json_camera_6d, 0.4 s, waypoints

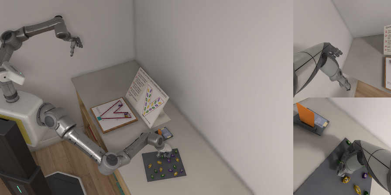R 109 404 1823, -20 76 61, 92 -6 38, 1, tips 17 37 122, 19 62 123, 7 47 77, -11 44 68. L -503 -340 1908, -2 73 68, -29 65 -71, 104, tips 9 10 133, 25 -112 135, 6 -113 135, -11 -113 131. Base. Camera 1547, 1 -73 -68
{"right": {"position": [0.109, 0.404, 1.823], "rotation": [-0.331, -0.641, 0.692, 0.922, -0.062, 0.383], "gripper": 0.001, "thumb": [0.017, 0.037, 0.122], "index": [0.019, 0.062, 0.123], "middle": [0.007, 0.047, 0.077], "ring": [-0.011, 0.044, 0.068]}, "left": {"position": [-0.503, -0.340, 1.908], "rotation": [0.957, 0.207, -0.202, -0.289, 0.646, -0.706], "gripper": 0.104, "thumb": [0.009, 0.010, 0.133], "index": [0.025, -0.112, 0.135], "middle": [0.006, -0.113, 0.135], "ring": [-0.011, -0.113, 0.131]}, "base": [0.000, 0.000, 0.000]}

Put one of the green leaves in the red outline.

{"right": {"position": [0.104, 0.379, 1.809], "rotation": [-0.331, -0.641, 0.692, 0.921, -0.062, 0.383], "gripper": 0.000, "thumb": [0.017, 0.040, 0.121], "index": [0.019, 0.059, 0.123], "middle": [0.007, 0.048, 0.073], "ring": [-0.011, 0.045, 0.066]}, "left": {"position": [-0.504, -0.340, 1.908], "rotation": [0.957, 0.207, -0.203, -0.290, 0.647, -0.705], "gripper": 0.104, "thumb": [0.009, 0.010, 0.133], "index": [0.025, -0.112, 0.135], "middle": [0.006, -0.113, 0.135], "ring": [-0.011, -0.113, 0.131]}, "base": [0.000, 0.000, 0.000]}
